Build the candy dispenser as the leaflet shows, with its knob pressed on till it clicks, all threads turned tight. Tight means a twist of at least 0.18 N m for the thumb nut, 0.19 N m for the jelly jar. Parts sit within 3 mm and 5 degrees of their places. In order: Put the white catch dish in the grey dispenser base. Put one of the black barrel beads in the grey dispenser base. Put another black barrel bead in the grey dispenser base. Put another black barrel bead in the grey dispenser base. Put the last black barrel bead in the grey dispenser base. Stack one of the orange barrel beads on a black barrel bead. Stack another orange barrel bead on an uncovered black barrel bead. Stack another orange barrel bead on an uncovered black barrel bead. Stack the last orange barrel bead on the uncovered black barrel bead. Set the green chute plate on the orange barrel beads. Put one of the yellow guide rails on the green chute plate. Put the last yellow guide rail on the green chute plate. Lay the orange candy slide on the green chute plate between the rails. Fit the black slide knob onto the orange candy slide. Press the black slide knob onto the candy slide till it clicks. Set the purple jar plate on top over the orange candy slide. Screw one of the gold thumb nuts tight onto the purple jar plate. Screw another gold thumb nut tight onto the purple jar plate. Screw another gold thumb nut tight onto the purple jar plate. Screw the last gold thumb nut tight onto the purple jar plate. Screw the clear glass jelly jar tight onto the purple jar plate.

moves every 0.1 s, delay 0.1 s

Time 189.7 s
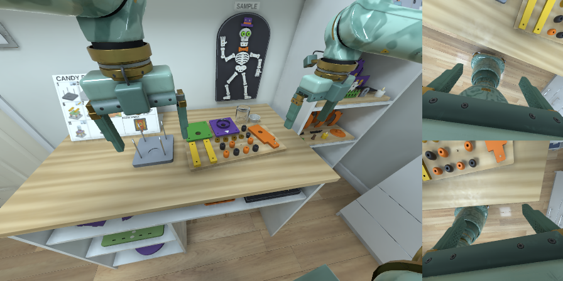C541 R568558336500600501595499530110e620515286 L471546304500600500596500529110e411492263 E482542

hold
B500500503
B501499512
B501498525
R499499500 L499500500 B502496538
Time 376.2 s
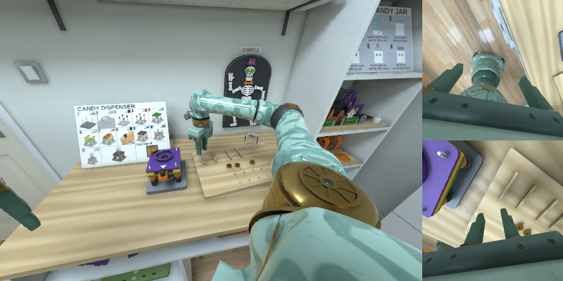C532 R496593377500600500546500589032e563543351 L429550265500600500552500585110e411496195 E440532

R550514500500481500500
R549514500500481500500
R547514499500482500500e534505478
R536517500500487499500e525507482
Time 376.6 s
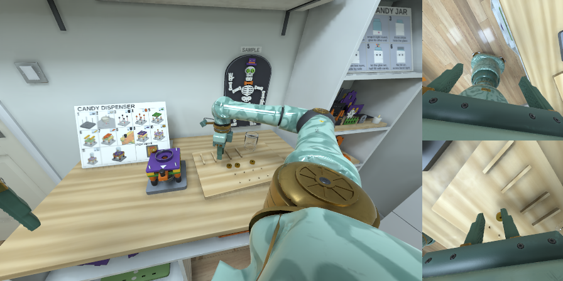C532 R517599377500600500520500598032e579544341 L429550265500600500552500585110e411496195 E440532

R522518500500492500500
R510513500
hold
hold
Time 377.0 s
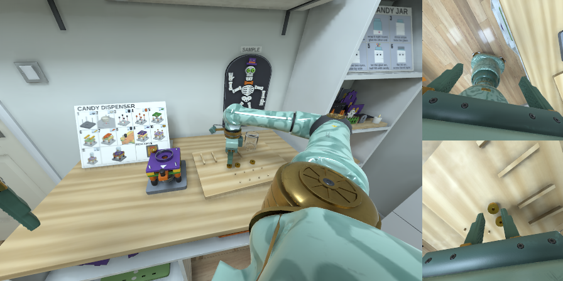C532 R523604377500600500513500599032e583545338 L429550265500600500552500585110e411495195 E440532

hold
R501511500500498499500
R502522501501496499500
R501524501
R500518500
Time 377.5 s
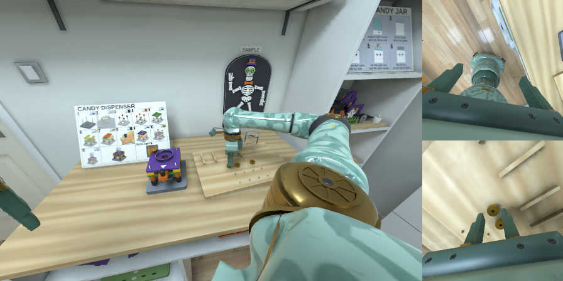C532 R523610377501600501510499600032e583545339 L429550265500600500552500585110e411495195 E440532

R500509499
hold
hold
R500500500500500500484
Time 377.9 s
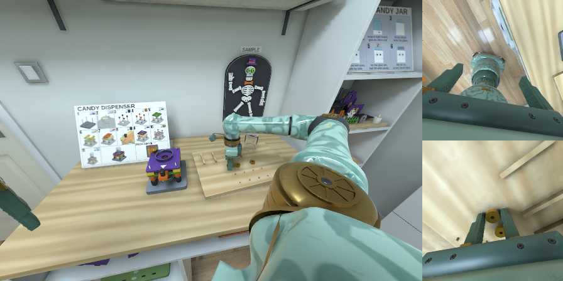C532 R523613377501600501510499600032e582545339 L429550265500600500552500585110e411495195 E440532

hold
hold
hold
R500497500
R500486500
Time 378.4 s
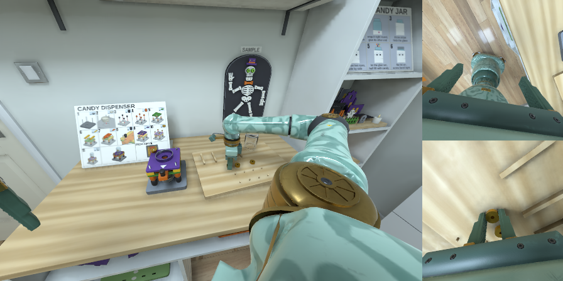C532 R523613377501600501510499600024e582545339 L429550265500600500552500585110e411495195 E440532

R498473500500499500500
R488464500500495500500
R475463500500491500500
R463470500500486500500
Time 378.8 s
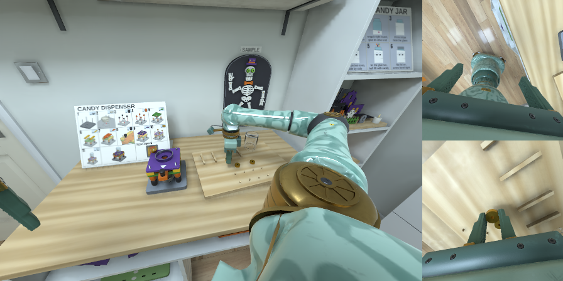C532 R516598377501600501501499600024e580544341 L429550265500600500552500585110e411495195 E440532

R456480500499484500500
R452486500499482500500
R452487501500482500500
R452487501500482501500
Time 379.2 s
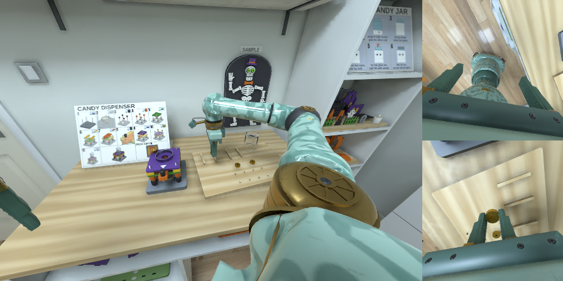C532 R499593378501600500478500598024e564543350 L429550265500600500552500585110e411495195 E440532

R452487500500483501500e457492516
R452487500500482501500
R452486501501482501500
R452488501500482500500
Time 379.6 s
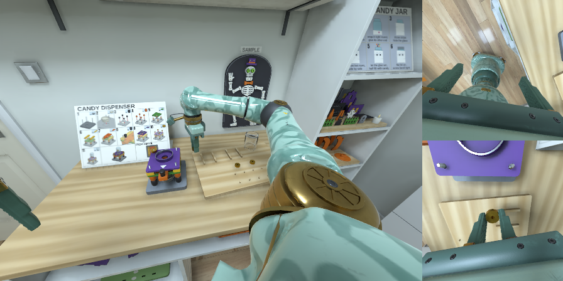C532 R479588379501600500454500589024e546540356 L429550265500600500552500585110e411495195 E440532

R454488500500483500500
R462490500500486501500
R472492500501489501500
R485496500
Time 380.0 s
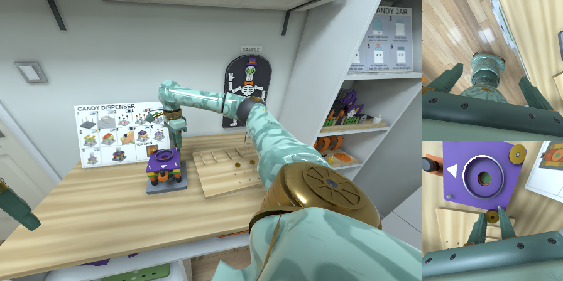C532 R463584379501600500437501577024e530538357 L429550265500600500552500585110e412495195 E440532

hold
hold
R501499500
R501500501
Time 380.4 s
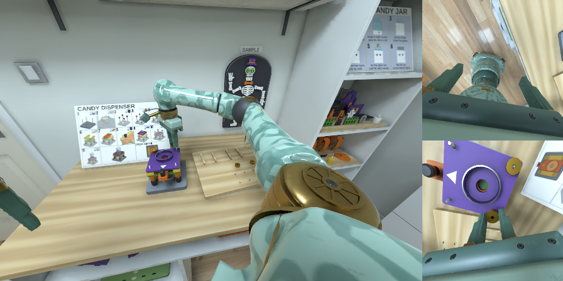C532 R461583379501600500436500577024e528538357 L429550265500600500552500585110e411495195 E440532

R503504505
R505508509501500501500
R505510508
R503509503501500500500
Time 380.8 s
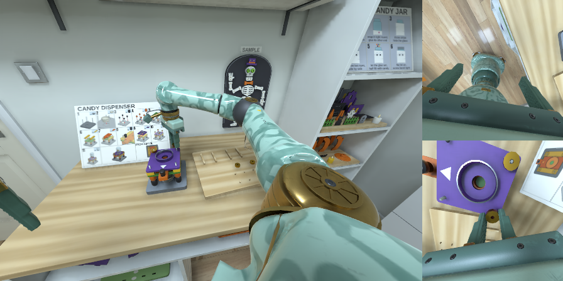C532 R463587382500600501436499577024e530540357 L429550265500600500552500585110e411495195 E440532

R501509500
R500509499501500500490
R500507500
R500502500500503500500
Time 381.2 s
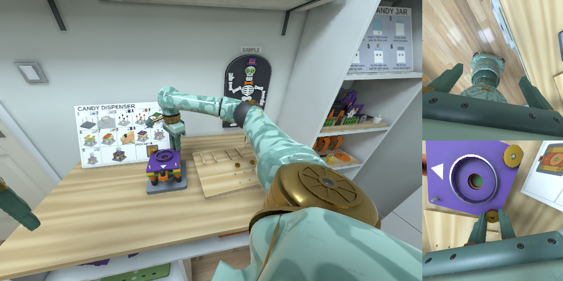C532 R463589382500600502436499577023e530541357 L429550265500600500552500585110e411495195 E440532

R500502500499522500500
R500502500499544500500
R501501500500556500500
R501501500500558500500
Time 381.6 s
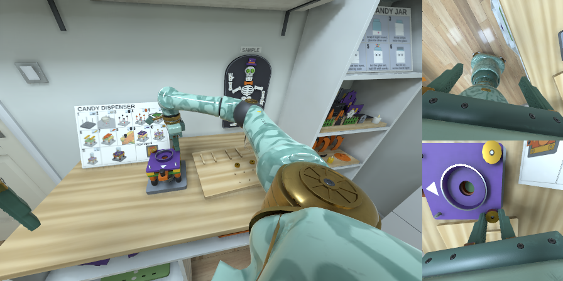C532 R463589382501600502480498598023e530540357 L429550265500600500552500585110e411496195 E440532

R500501500499558500500
R500501500500558500500e500490499
R500501500500558501500
R500501500500558501500
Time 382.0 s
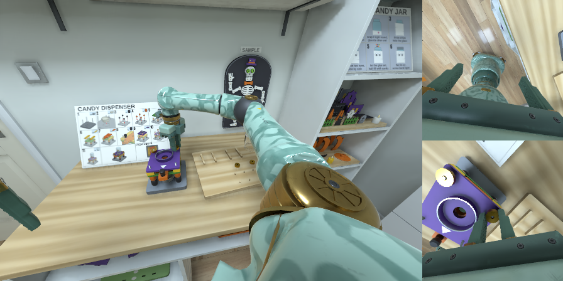C532 R462590382500600501559499581023e530536357 L429550265500600500552500585110e411496195 E440532

R500501500500558500500
R500501500500558500500
R500501501500557501500
R500500501500558501500
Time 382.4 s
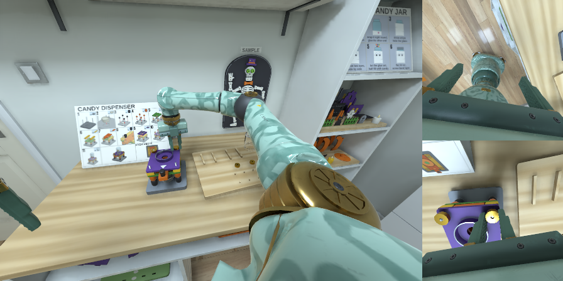C532 R462590382500600501599499512023e530534357 L429550265500600500552500585110e411496195 E440532

R501500501500557501500
R501500501500558501500
R501500501500557500500e499491499
R501500501500554500500
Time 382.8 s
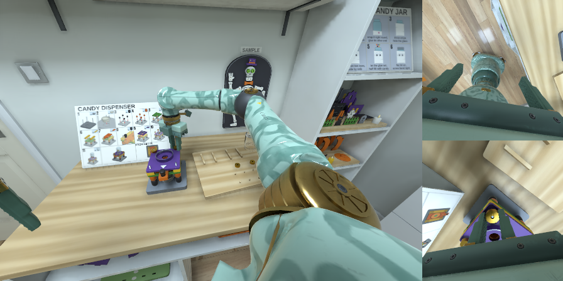C532 R462590382500600501570501429023e530531356 L429550265500600500552500585110e411495195 E440532

R501500501500535500500
R501500501500515500500
hold
hold
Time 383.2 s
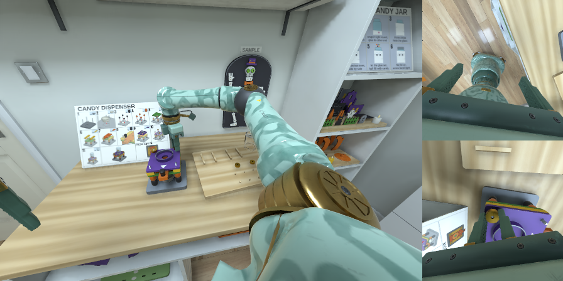C532 R462590382500600501553501415023e529530356 L429550265500600500552500585110e411495195 E440532

R501500501500496500510
R502500501500489500508
R502500500500471500500
R501499499500454500500
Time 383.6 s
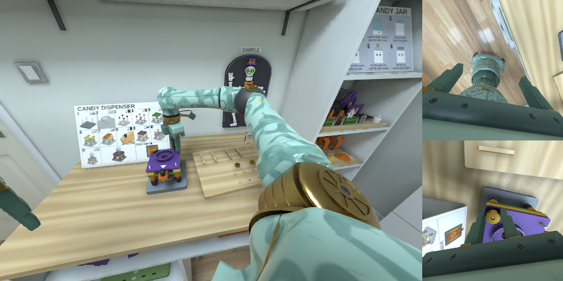C532 R462590382500600501568501427031e530531356 L429550265500600500552500585110e411495195 E440532

R500499499500445500500
R500499499500443500500
R500500500500441500500e501504500
R501500500500442500500
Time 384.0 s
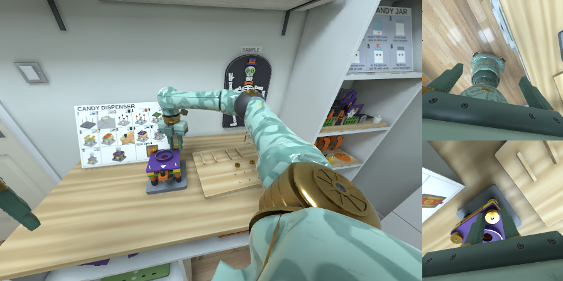C532 R462590382500600501600500509031e530534357 L429550265500600500552500585110e411496195 E440532

R501499500500442500500
R501499499501442500500
R500500500501442500500
R501500500500442500500
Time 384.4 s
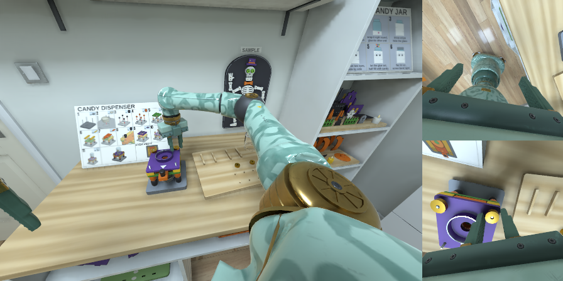C532 R462590382500600501568499573031e530537357 L429550265500600500552500585110e411496195 E440532

R501499500500442500500
R500499500500442500500
R500499500500442500500
R500500500501443500500e498503501
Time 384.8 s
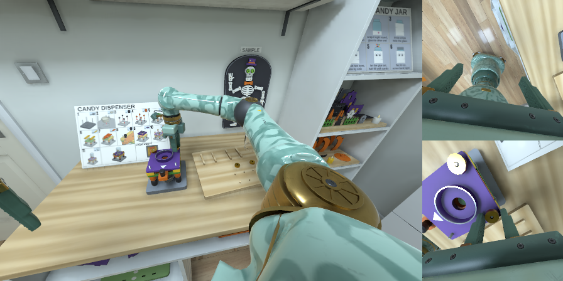C532 R462590382500600501492499600031e530540357 L429550265500600500552500585110e411496195 E440532

R500500500501443500500
R500499499501442500500
R500499499500442500500
R500499500500441500500
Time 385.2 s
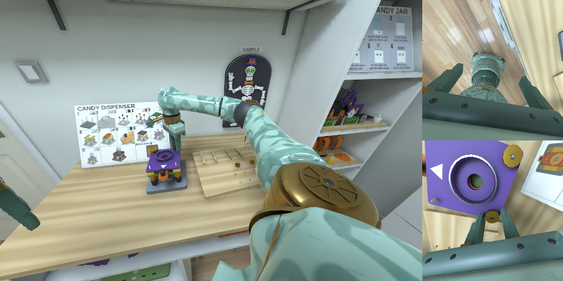C532 R463589382500600502421499562031e530541357 L429549265500600500552500585110e411495195 E440532

R500500500500442500500
R500500500501442500500
R500499499501442500500
R500499499501442500500e499504500
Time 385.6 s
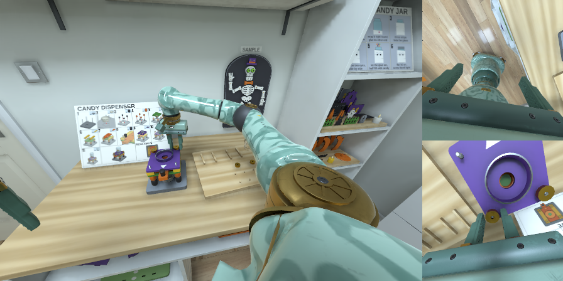C532 R462589382500600502401500484031e530545357 L429550265500600500552500585110e411495195 E440532

R500500499500442500500
R500499499500442500500
R500500499500442500500
R500499499500446500484
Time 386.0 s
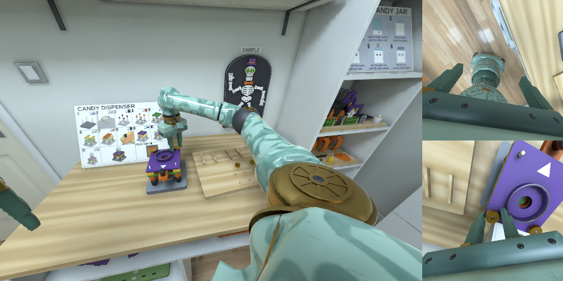C532 R462589382500600502446501416031e529547357 L429550265500600500552500585110e411495195 E440532

R500499500500463500500
R500499500500482500500
R500500500500497500500
R501500500500506500500
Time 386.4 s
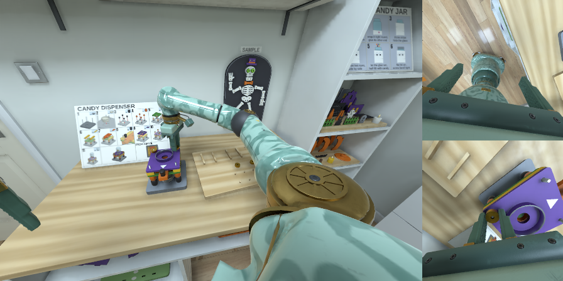C532 R462589382500600501477501403024e528549357 L429550265500600500552500585110e411495195 E440532

R501500500500525500500
R501500500500544500500
R501500500500553500500
R501500500500554500500
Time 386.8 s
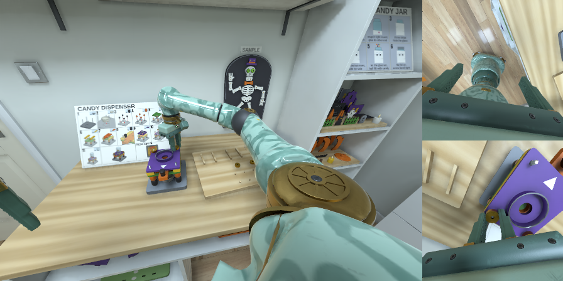C532 R462589382500600502431501427024e529547357 L429550265500600500552500585110e411495195 E440532

R501500500500555500500
R501500500500555500500
R501500500500554500500e502490500
R501500500500554500500
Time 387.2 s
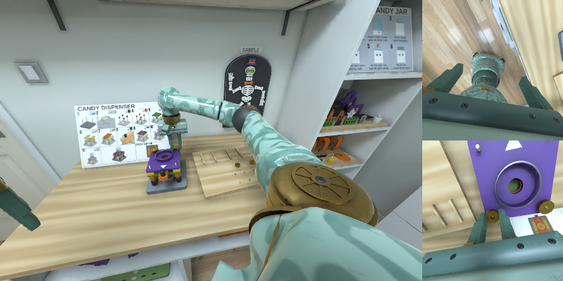C532 R462590382500600502400500506024e529544357 L429550265500600500552500585110e411496195 E440532

R501500500500555500500
R501500500500555500500
R501500500500555500500
R501500500500555500500
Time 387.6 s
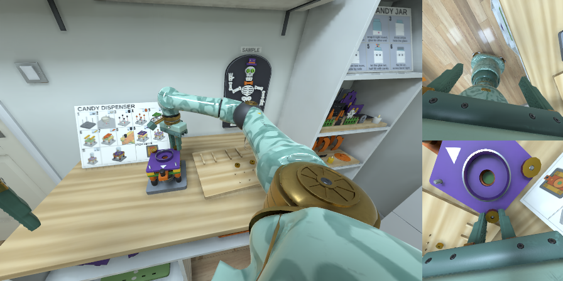C532 R463590382501600502434499575024e530541357 L429550265500600500552500585110e411496195 E440532

R501500500500555500500
R501500500500555500500
R501500500500554500500
R500500500500554500500
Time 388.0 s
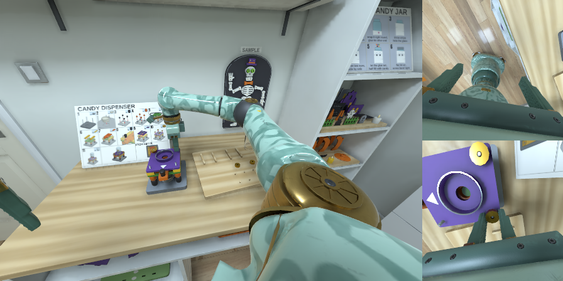C532 R463590382501600501497499600024e530539357 L429550265500600500552500585110e411496195 E440532

R500500500500555500500
R500500500500555500500e501491499
R500500500500555500500
R501499500500555500500
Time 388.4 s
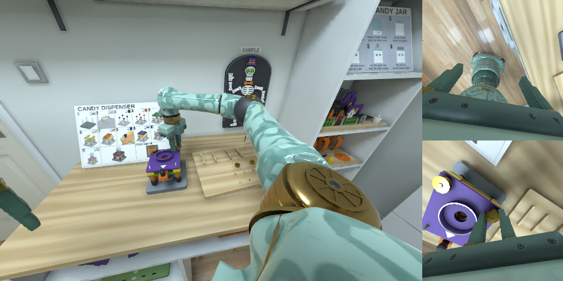C532 R463590382501600501568499573024e530536357 L429550265500600500552500585110e411495195 E440532

R501499500500555501500
R500499500500555500500
R500499500500555500500
R500499500500555500500
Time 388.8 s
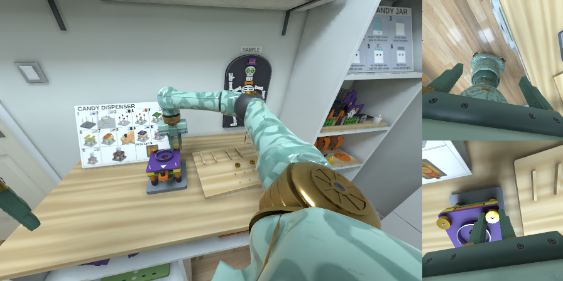C532 R462590382500600501600500503024e530534357 L429550265500600500552500585110e411495195 E440532

R501499501500554500500
R501499501501555500500
R500499500501555500500e498490499
R500499500500551500500
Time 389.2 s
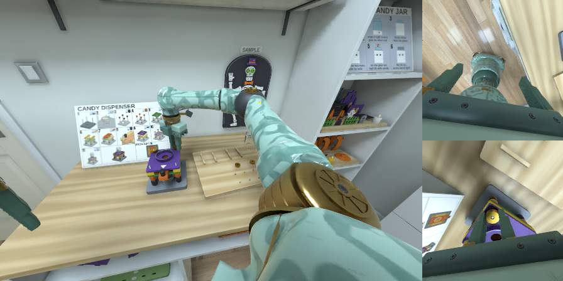C532 R462590382500600501573501431023e530531356 L429550265500600500552500585110e411495195 E440532

R500499500500533500500
hold
hold
hold
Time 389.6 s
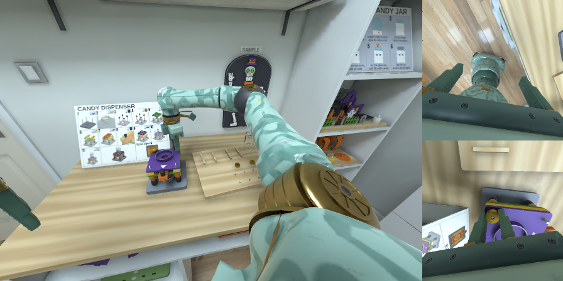C532 R462590382500600501550501413023e529529356 L429550265500600500552500585110e411495195 E440532

R501499500500497500510
R501499500500490500508
R501500500500473500500
R500500499501457500500
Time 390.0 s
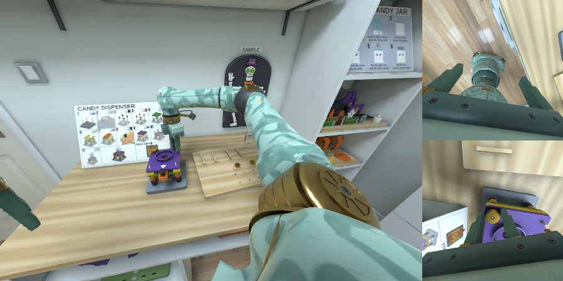C532 R462590382500600501564501423031e530530356 L429550265500600500552500585110e411495195 E440532

R500500499500448500500
R501499499500447500500
R501500500500446500500
R501500500500447500500e501503500
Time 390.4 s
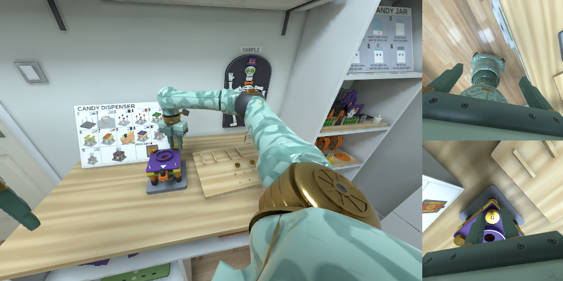C532 R463590382500600501599500488031e530534357 L429550265500600500552500585110e411495195 E440532

R501500500500447500500
R500499499500447500500
R501500499500446500500
R500499500500446500500
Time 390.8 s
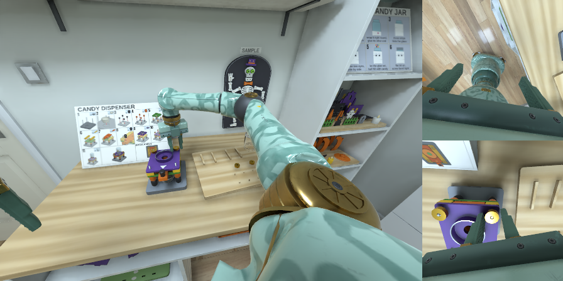C532 R462590382500600501580499560031e530536357 L429550265500600500552500585110e411496195 E440532

R501499500501447500500
R500500500501447500500
R501500500500446500500
R500500500500446500500
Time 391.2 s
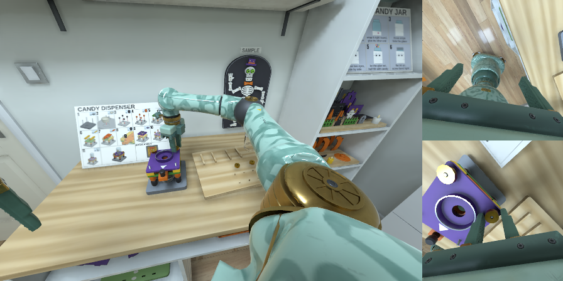C532 R462590382500600501515499599031e530539357 L429550265500600500552500585110e411496195 E440532

R500499500500447500500
R500499500501446500500e498503501
R500499500501446500500
R500500500501446500500
